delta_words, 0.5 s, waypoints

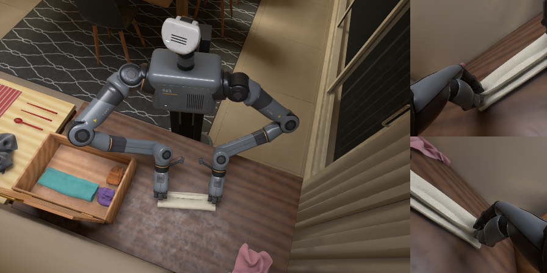R -103 1235 309, -2 98 -21, -7 -21 -97, 0, tips 17 42 122, 25 60 125, 6 56 125, -13 52 121. L 125 1234 297, -2 98 -21, 7 21 98, 0, tips 17 -41 122, 24 -58 125, 6 -56 124, -13 -51 121. Base. Camera 2074, 7 89 45, 100 -8 0

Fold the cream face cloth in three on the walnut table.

R right 1 down 1 away 9 open 21t499486502i501505500m500508500r499513500 L down 1 away 9 open 21t500513502i501493499m500491500r499487500 B500500500
